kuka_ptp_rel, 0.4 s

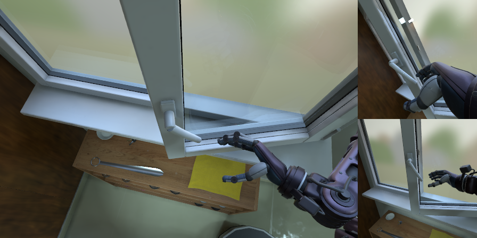R joints 14 108 30 135 59 -80 144, 421 -316 1550, 92 23 -33, 29 -95 14, 64, tips 13 1 104, 18 78 105, 3 78 105, -10 79 102, -23 79 90. Torso joints 874. Camera 471 -182 2023, 13 -39 -91, -97 -23 -4

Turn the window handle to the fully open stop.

PTP_REL {A1 1.54, A2 8.30, A3 -7.05, A4 -0.40, A5 -1.12, A6 0.10, A7 9.54}
GRIP(64.0)
SET_torso({t1 1.9})
